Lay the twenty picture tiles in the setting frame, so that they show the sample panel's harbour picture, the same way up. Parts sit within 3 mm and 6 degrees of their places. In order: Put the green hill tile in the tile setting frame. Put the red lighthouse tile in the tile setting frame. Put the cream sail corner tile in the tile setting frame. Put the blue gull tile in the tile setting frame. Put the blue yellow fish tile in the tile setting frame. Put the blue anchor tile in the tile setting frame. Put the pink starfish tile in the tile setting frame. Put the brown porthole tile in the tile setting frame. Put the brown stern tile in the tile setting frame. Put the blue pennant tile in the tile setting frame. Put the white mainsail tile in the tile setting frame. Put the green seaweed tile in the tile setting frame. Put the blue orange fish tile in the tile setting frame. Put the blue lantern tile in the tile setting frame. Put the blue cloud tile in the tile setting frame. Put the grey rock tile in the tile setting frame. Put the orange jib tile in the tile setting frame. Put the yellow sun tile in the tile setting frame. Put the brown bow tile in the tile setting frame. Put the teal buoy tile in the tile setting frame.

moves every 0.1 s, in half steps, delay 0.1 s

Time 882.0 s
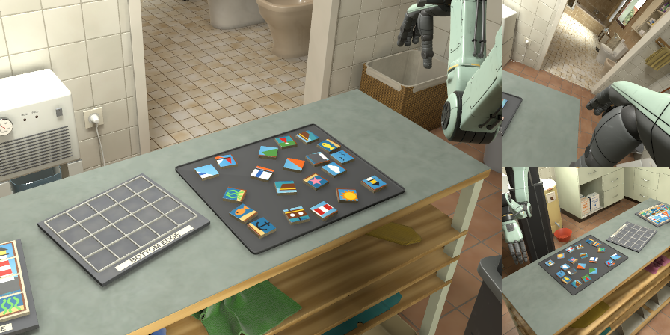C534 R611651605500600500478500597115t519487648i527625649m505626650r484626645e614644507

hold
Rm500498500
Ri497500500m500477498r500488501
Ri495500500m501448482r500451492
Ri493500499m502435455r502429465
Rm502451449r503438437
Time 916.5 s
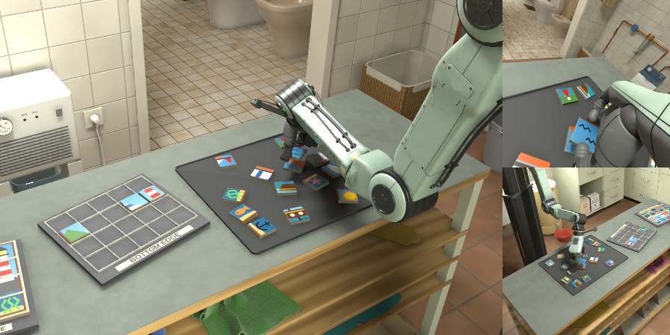C534 R533710571490599506548500588025t522526629i522586631m508553577r486550569e574661467

R405498468500466500500
R405500468499466501500
R405500468499468501500
R405500468500468503500
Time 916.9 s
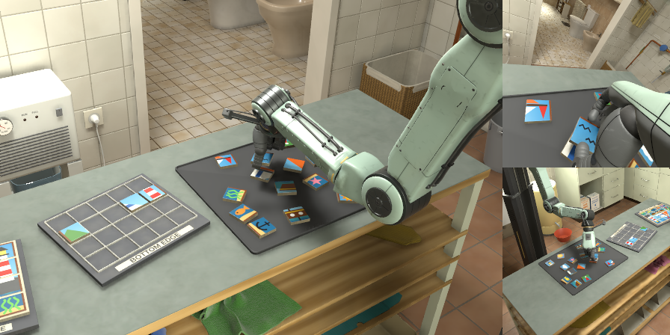C534 R511710564489599503525500597025t522526629i522586631m508554575r486551567e570661466

R404500466500468503500
R407498466499468501500
R405498468499468501500
R405500468500468503500
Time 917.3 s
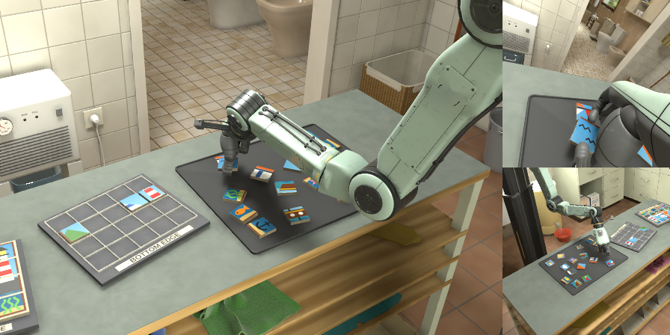C534 R490710556489599500500500600025t522526629i522586631m508554575r486551567e564659468

R404500466500468503500
R405498468499468501500
R405498468499468501500
R407500466499468501500
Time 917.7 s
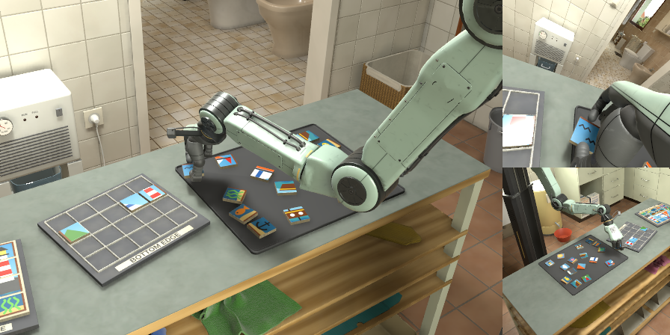C534 R468710549489599497475500597025t522526629i522586631m508554575r486551567e555656470

R405500468501468501500
R405502468501468501500
R408504468499468501500
R415508472499468501500
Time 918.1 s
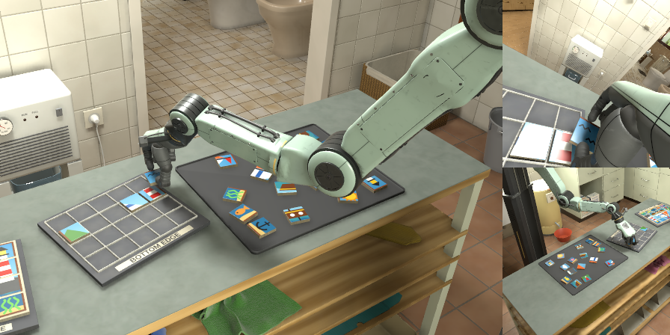C534 R447710541491599495452500588025t522526629i522586631m508554575r486551567e543650473

R426510476500468503500
R447512484500474503500
R466512490500482503500
R485506495499490501500
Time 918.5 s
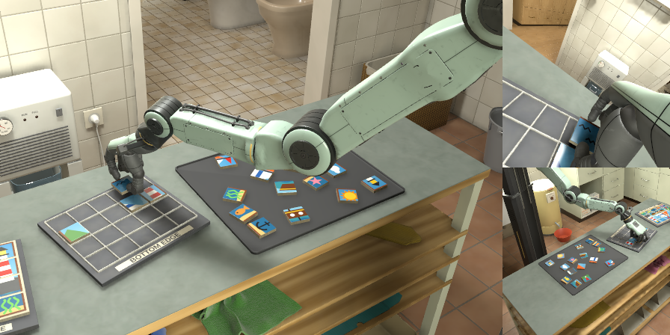C534 R431713535492599492433500574025t522526629i522586631m508554575r486551567e532641478

R496502498
hold
hold
R503506503500504500500
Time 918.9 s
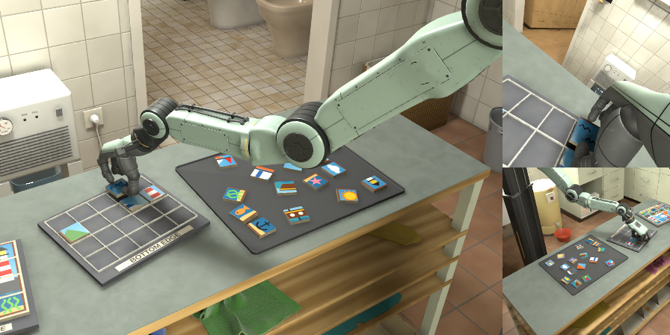C534 R429714535492599491430501571025t522526629i522586631m508554575r486551567e530639479

R503512503500506500500
R503514500500504500500
R501512499
R500508500
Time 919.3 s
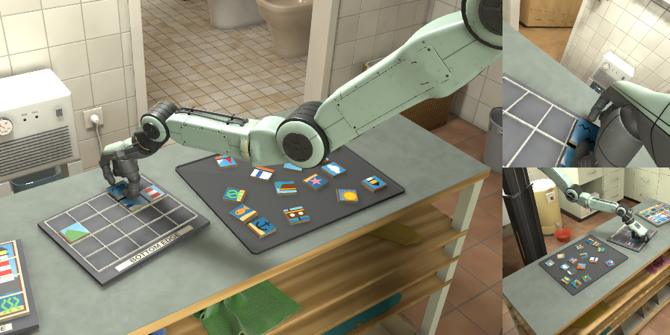C534 R429716535492599491432501573025t522526629i522586631m508554575r486551567e530639479

R500506500
hold
hold
Rt500507498i501493498
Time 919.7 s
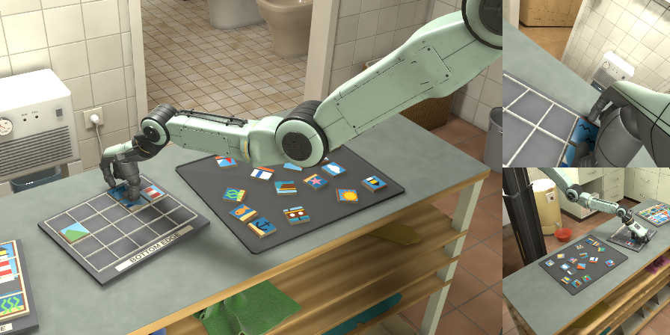C534 R429717535492599491432501573025t522526629i522586631m508554575r486551567e530639479

R500500500t500502499i500498499
Rt500499500i500501500
R500498500
R500490500t500498500i500501500
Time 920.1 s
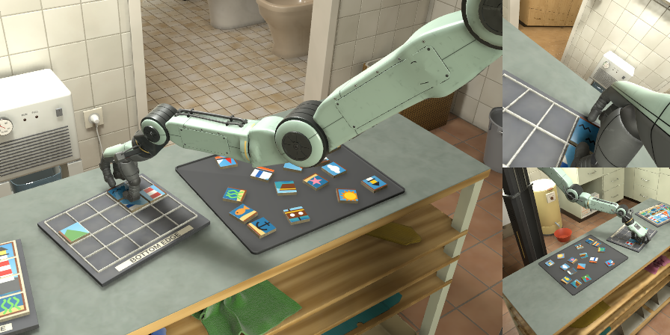C534 R429717535492599491432501573025t522526629i522587630m508554575r486551567e530639479

R503480503t500497500i500503500m500499503r500499503
R515476508m500498508r500499506
R529476514m500499510r500499507
R549480523m500499509r500499507
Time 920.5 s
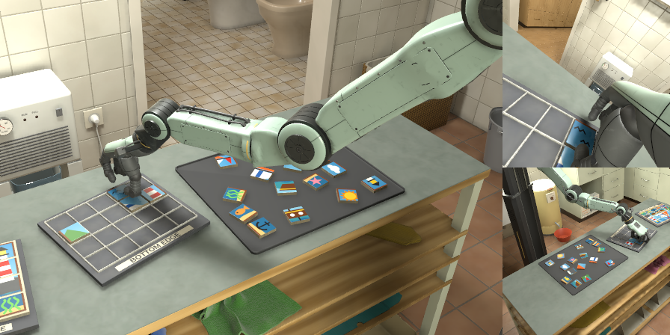C534 R430714536492599492432500573029t522523629i522589631m508553579r486550570e532641478

R568486533500502500500m500501506r500499506
R585492539m500500504r500499505
R594494544r500499503
R597498546
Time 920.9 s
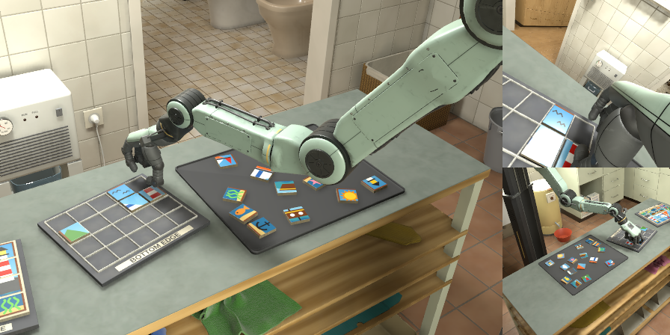C534 R445710542491599492433500574030t522522629i522590631m508552588r486549578e543648477

R597500546
R597502546
R597502546
R597502546
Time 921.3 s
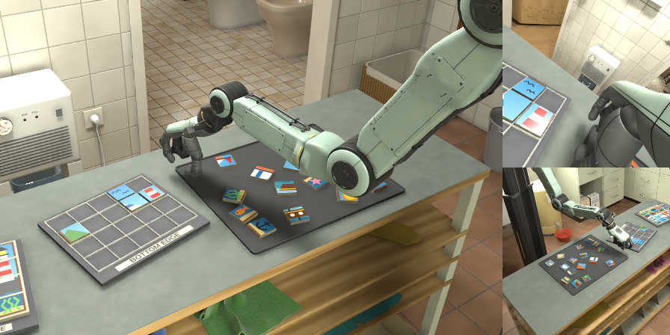C534 R466710552491599492433500574029t522522629i522590631m508552589r486548580e556654477

R597500546
R597500546499502499500
R597500546
R597502546
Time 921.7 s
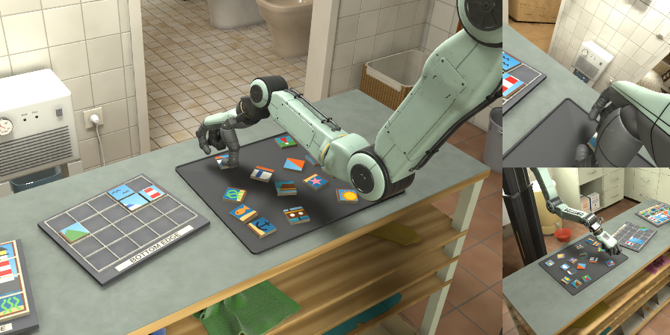C534 R488710563491599492433500574029t522522629i522590631m508552589r486548580e566657477

R596500548
R596500545
R596500545
R597500546501502499500
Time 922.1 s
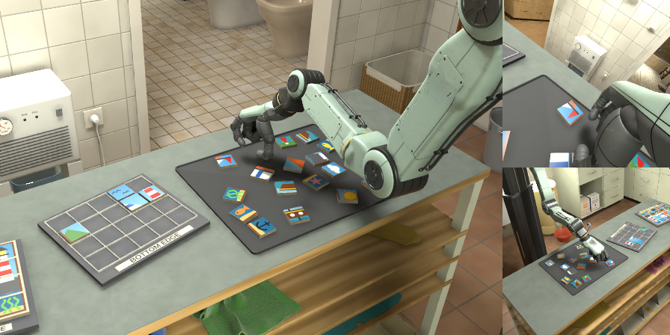C534 R510710573491599491433500574029t522522629i522590631m508552589r486548580e573657480

R597500546
R597500546
R597500546
R597504546
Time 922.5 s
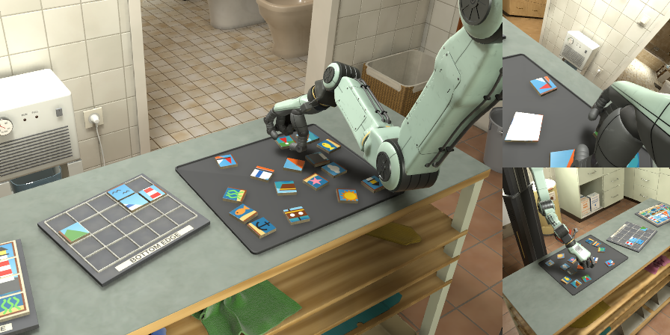C534 R532710583491599492434500575029t522522629i522590631m508552589r486548580e580656484

R596510545
R586516540500502500500
R574520536
R556524525
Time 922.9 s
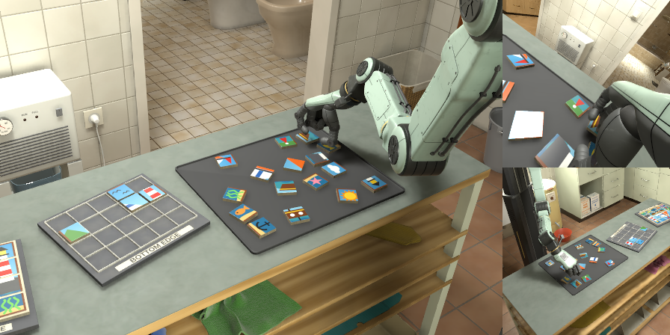C534 R553712593490599492434500575029t522522629i522590631m508552589r486548580e586653492

R536524516
R517524509
R506522503
R500516500
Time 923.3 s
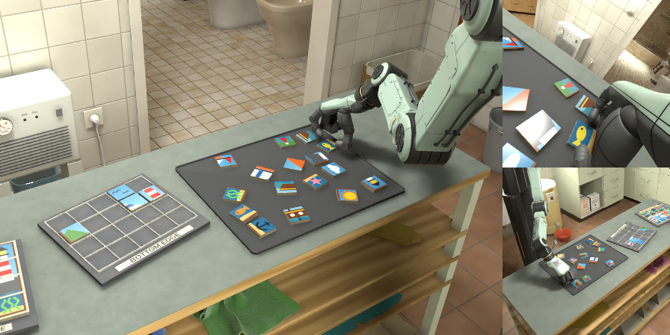C534 R562718597490599492434500575029t522522629i522590631m508552589r486548580e589651497

R499510499
R499506499
hold
hold
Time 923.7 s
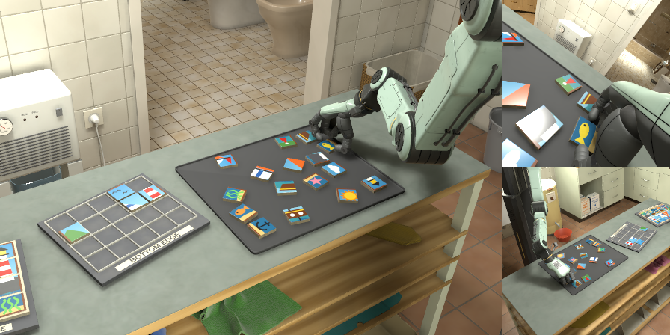C534 R562720597491599492434500575029t522522629i522590631m508552589r486548580e589650497

Rt500502500i500498500
R499500499t500505500i500495500
hold
R499500499i500495500
Rt500501499i500499499
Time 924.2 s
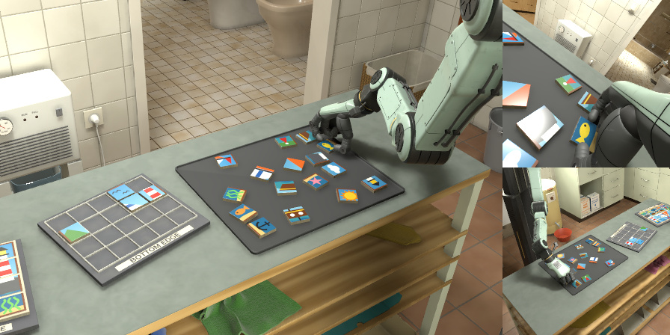C534 R561720597491599492434500576025t522525629i522586631m508552589r486548580e589651497

R499498499t501504498i501496498m500500498r500500498
R500486500t501508497i501493497m500500496r500500496
R499474499i501492498
R489466491500506500500t500509498m500500496r500500496
R475464479500514500500i502491497m500500496r500500497
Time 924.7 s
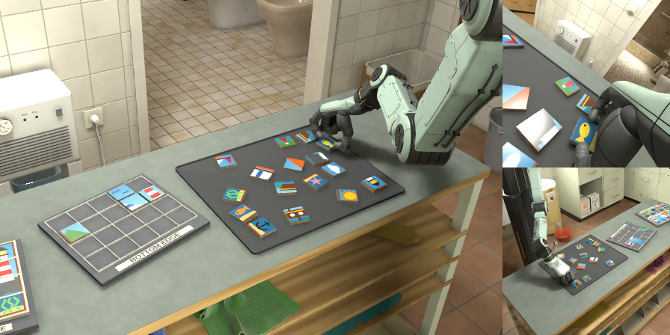C534 R561717597491599492435500576024t523526629i522586630m508552586r486548576e589651496

R460470466500522500500m500500496r500500497
R445478452500528500500m500500496r500501497
R433486442500530500500
R426492435500530500500m500500496r500501497
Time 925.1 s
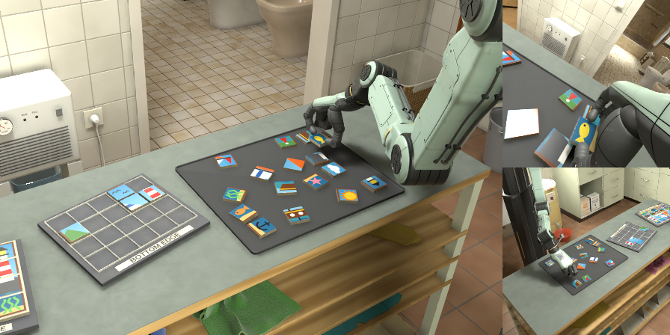C534 R553711590490599494447500585024t522526629i523586631m508552581r486549573e586657484

R425498433500530500500
R422500433499528501500m500501497r500501497
R422500433499528501500
R423500435500530500500
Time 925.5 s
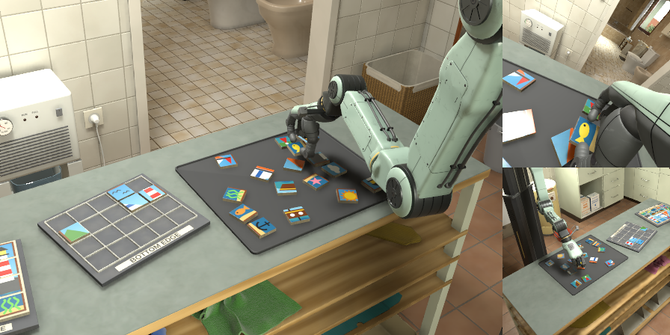C534 R536710575489599496468500595024t522526629i523586631m508552577r486550570e582662468

R423502435500530500500m500501499r500502499
R422500433499530501500
R422500433499530501500
R422500433499530501500
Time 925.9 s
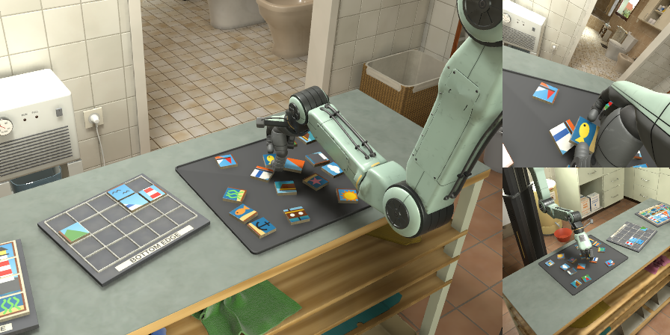C534 R519710561488599499491500600025t522526629i523586631m508554576r486552568e579663459

R423500435499528501500
R423500435499528501500
R423500435499530501500
R422500433497530500500
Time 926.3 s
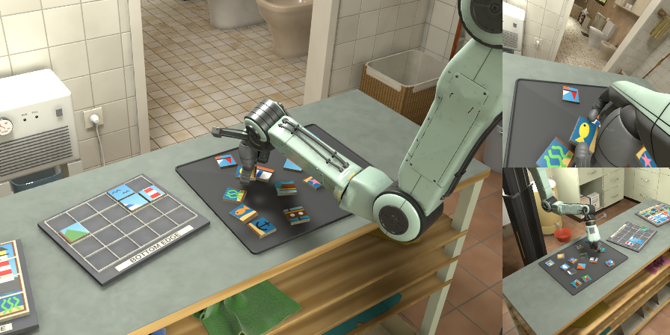C534 R502710546488599502514499599025t522526629i523586631m508554576r486552568e573663458

R422500433497528500500
R422500433500528500500
R423500435500530500500
R423500435497530500500
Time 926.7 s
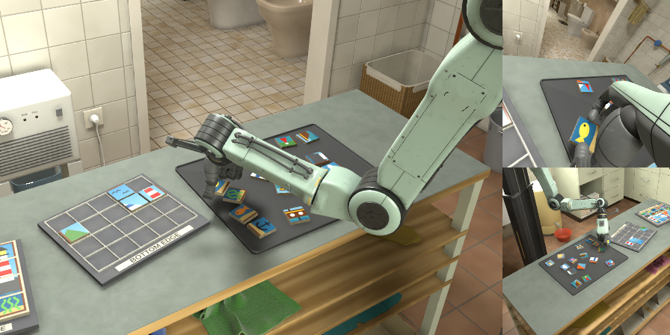C534 R485710531489599506536499593025t522526629i523586631m508554576r486552568e561660459

R422502433497530500500
R422506436497530500500
R430510442497528500500
R440510449499528501500
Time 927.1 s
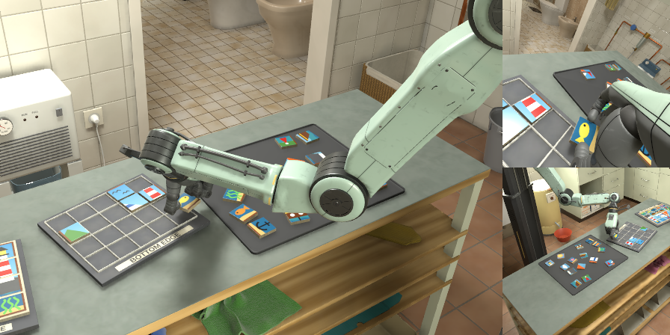C534 R467711516491599508557499582025t522526629i523586631m508554576r486552568e541652459

R456512461499524501500
R471512475499518501500
R488508490
hold
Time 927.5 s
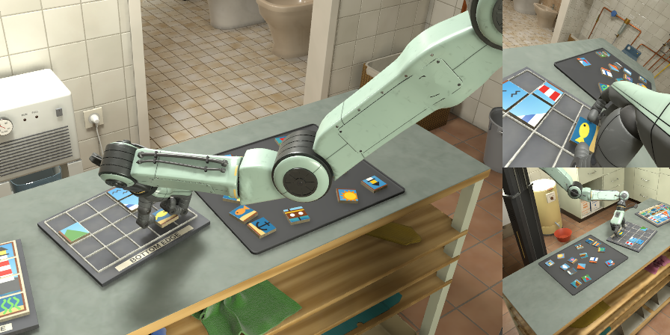C534 R457714508492599510571499570025t522526629i523586631m508554576r486552568e526642459

hold
R500498500
hold
hold
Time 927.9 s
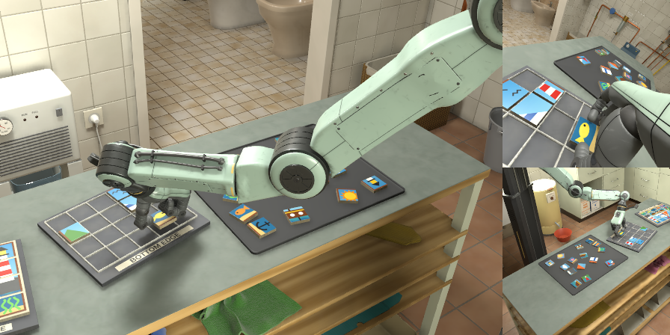C534 R457714507491599509572500570025t522526629i523586631m508554576r486552568e525641459

R501508499
R506516497500502500500
R504516499
R500512500
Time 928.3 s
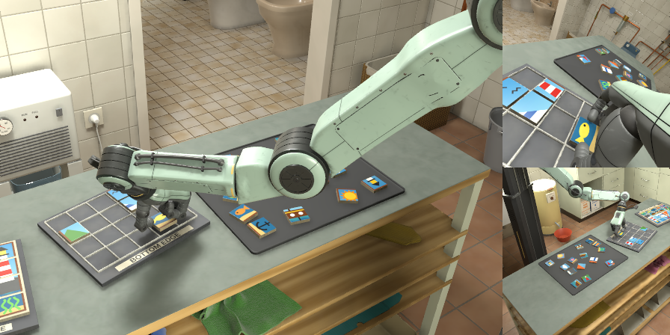C534 R457716507491599509572500569025t522526629i523586631m508554576r486552568e525641459

R500508500
R500506500
hold
hold
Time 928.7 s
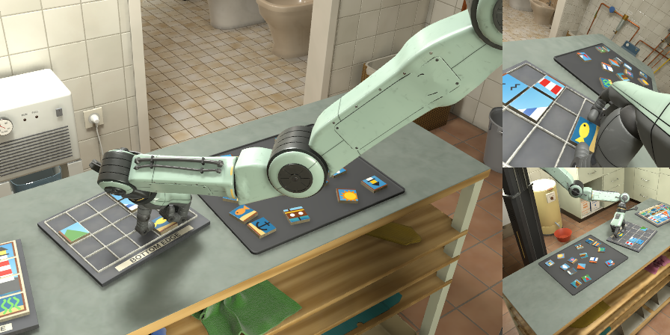C534 R457718507492599509572500569025t522526629i523586631m508554576r486552568e524641459

hold
hold
Rt501505499i500496499
R500498500t499500500i500499500
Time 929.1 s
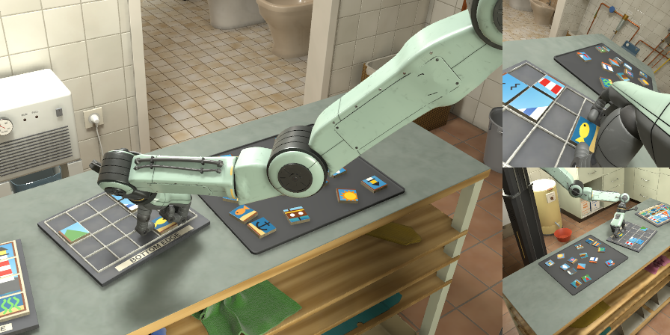C534 R457718507491599509572500569025t522525629i523586631m508554576r486552568e524641459

Rt500499500i500501500
R500498500
R500490500t500498500i500502500
R503480500t500497500i500503500m500499505r500498504
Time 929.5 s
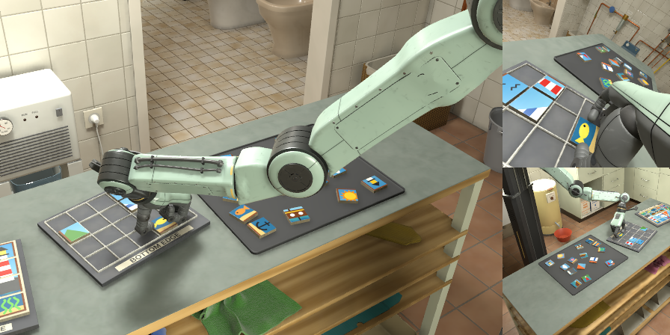C534 R457717507491599509572500569026t522525629i523587631m508554576r486552568e524641459

R514476501i499503500m500499507r500497508
R531476501501502501500m500500507r500497508
R551478502503506503500m500500507r500498507
R568484503503506503500m500500507r500499505
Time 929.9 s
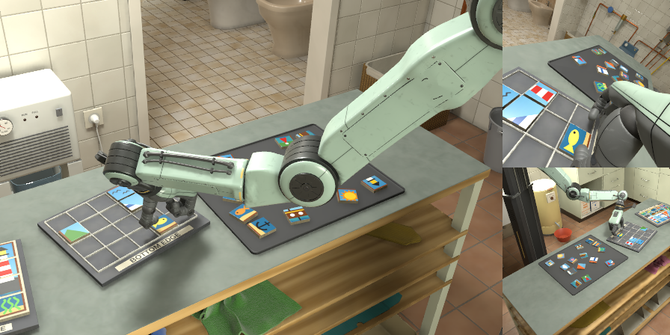C534 R462712507491599510573500568030t522522629i522590631m508553583r487549575e529645458

R582490503506506503500t500501499
R593496504506506503500
R597500505504506502500m500500501
R599502504504506502500
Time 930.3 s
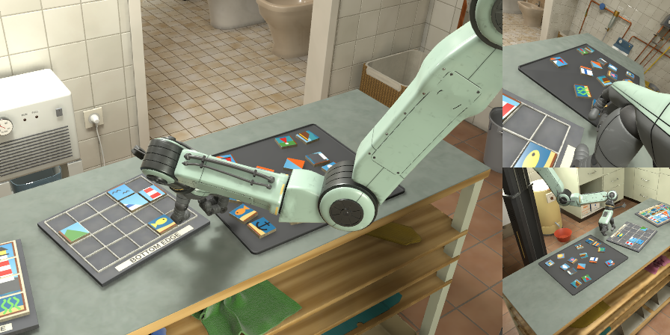C534 R480710508488598513576500565030t522523629i522590631m508553589r487548579e547655455

R599504504504506502500
R596508504504506502500
R586512505506506503500
R573516503506506503500
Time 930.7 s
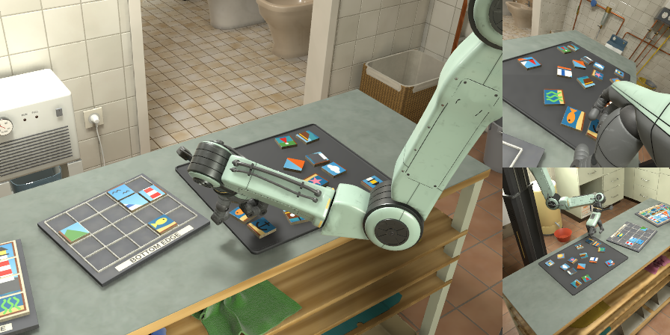C534 R502711509486598516579500562029t522523628i522590631m508553589r487548579e567662451

R555520501
R537518502503504500500
R517512501
hold
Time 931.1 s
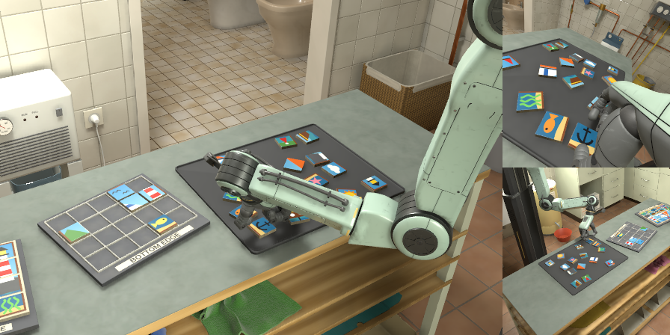C534 R512715509485597519580500559029t522523628i522590631m508553589r487548579e579664448

R500500500
hold
hold
hold
R501516499
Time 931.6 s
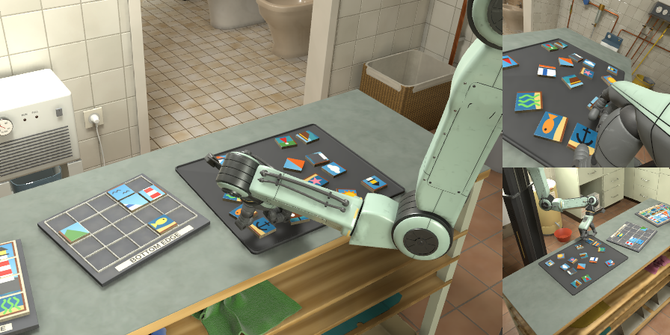C534 R512715509486597520580500559029t522523628i522590631m508553589r487548579e579664448

R503530500
R503528500
R501518499
hold
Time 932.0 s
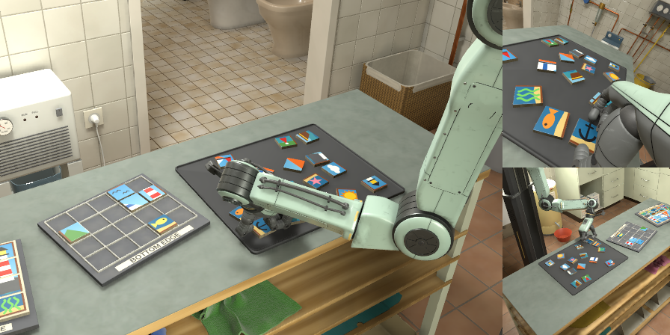C534 R513720509486597520580500559029t522523628i522590631m508553589r487548579e580664448

R500502500
hold
hold
R497498503t500501500i500498500
Rt500504500i500495500
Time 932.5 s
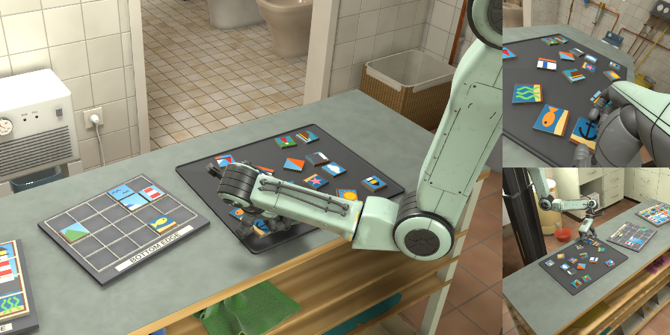C534 R513721509486597520580500559029t522523628i522590631m508553589r487548579e580664448

Rt500504500
R499500501t500504500i501495500
Rt500501500i500499499
R500498500t500504499i501496498m500500498r500500499
R500488500t500507498i501493497m500500496r500500496
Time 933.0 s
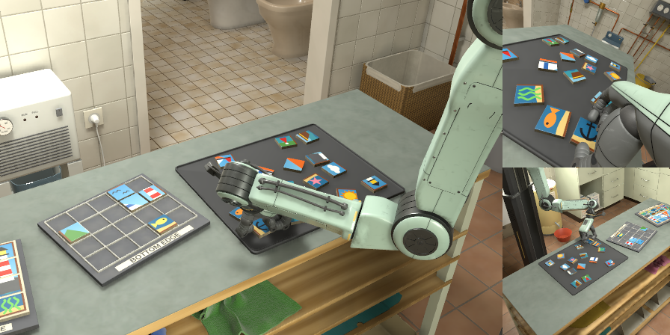C534 R512720510486597520580500559025t522525629i522586631m508553589r487548579e579664448

R500474500500498500500t500508498i501492498
R493466498500490500500i501491498m500500496r500500496
R486466497500482500500t501509497m500500496r500500497
R475472496500474500500r500500497
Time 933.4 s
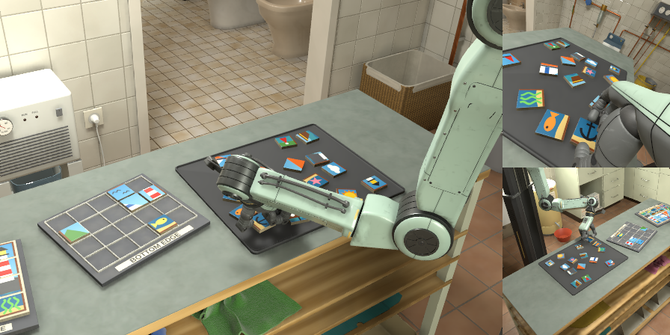C534 R512715510485597519578500562025t522525629i522586631m508553585r487548575e580664448

R465478494500468500500m500500496r500501497
R455486492500464500500m500500496r500501497
R451492491500464500500
R448496491500464500500i502491496m500500497r500501497
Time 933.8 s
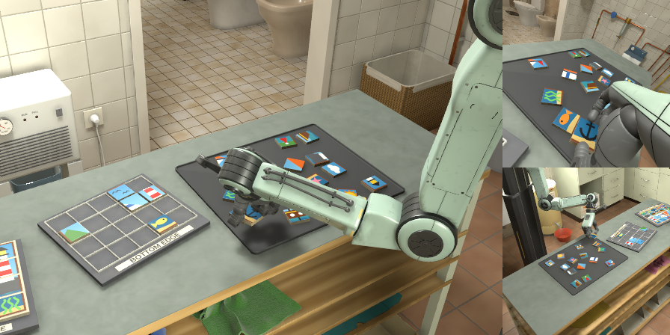C534 R504711508481597515562500579025t523526629i522586631m508553580r487549572e581665447

R448498491500464500500
R449500489500464503500m500501498r500501498
R449500489500464503500
R449500492500464500500m500501499r500502499
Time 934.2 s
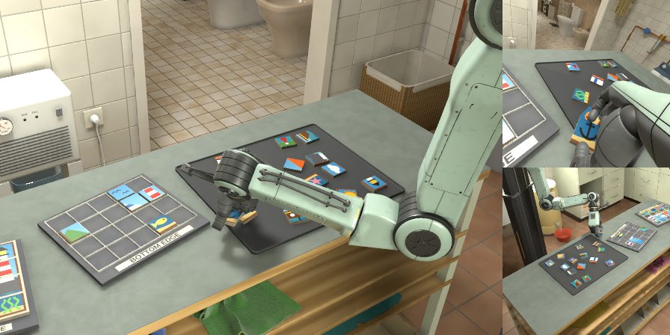C534 R492710506478597509538500593025t523526629i523586631m508553577r486550569e580664447

R449500492500464500500
R449500492500462503500
R448498491500462503500
R448498491501464501500
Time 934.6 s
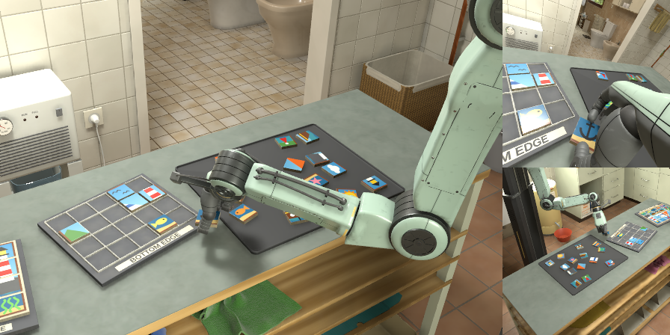C534 R481710504477597503510500600025t523526629i523586631m508554576r486552568e578664448

R448498491500464500500
R448500491499464501500
R449500492499464501500
R449500492499464501500
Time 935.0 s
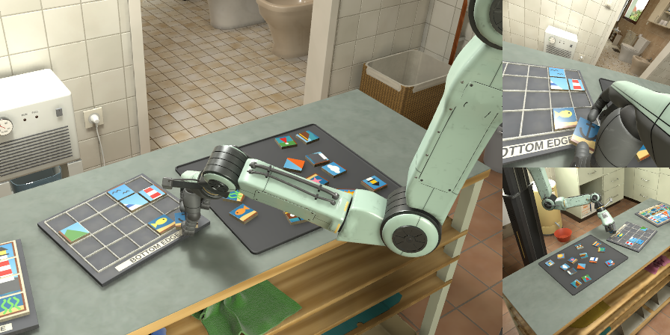C534 R469710501477597496482500598025t523526629i523586631m508554576r486552568e574664449

R448500491500464503500
R447502492500464503500
R449506492500464500500
R454508494500464500500
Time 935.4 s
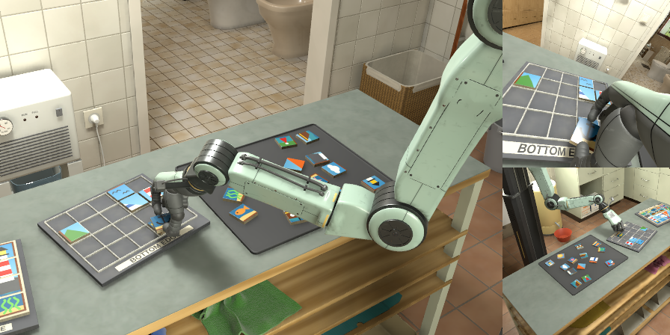C534 R457710499479597489455500589025t523526629i523586631m508554576r486552568e568663452

R461512493499466501500
R471514495499472501500
R480514499500478503500
R492508500
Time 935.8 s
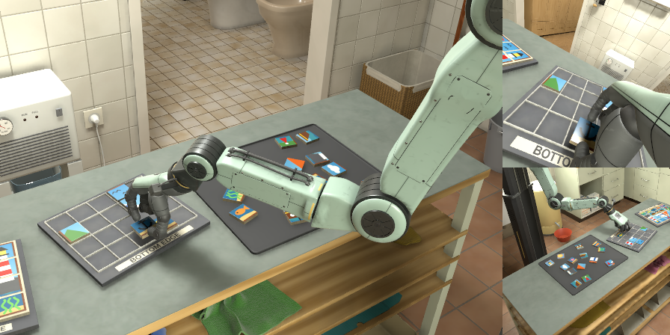C534 R448713497482597484434500575025t523526629i523586631m508554576r486552568e562661455

R499502499500498500500
R500500500500500500500
hold
R500502500
